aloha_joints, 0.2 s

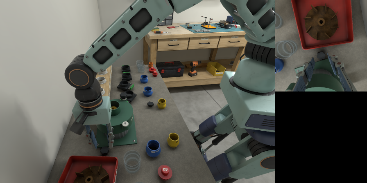R joints -39 53 -18 79 19 52 90, 552 272 69, -1 0 -100, 97 26 -1, 45. Torso joints 376. Base. Camera 356 551 505, 18 -80 -57, -98 -21 -2
[-0.679, 0.918, -0.321, 1.383, 0.329, 0.903, 1.575, 0.32, 0.376, 0.000, 0.000, 0.000]

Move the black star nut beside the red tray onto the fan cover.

[-0.676, 0.915, -0.319, 1.395, 0.335, 0.888, 1.573, 0.32, 0.376, 0.000, 0.000, 0.000]
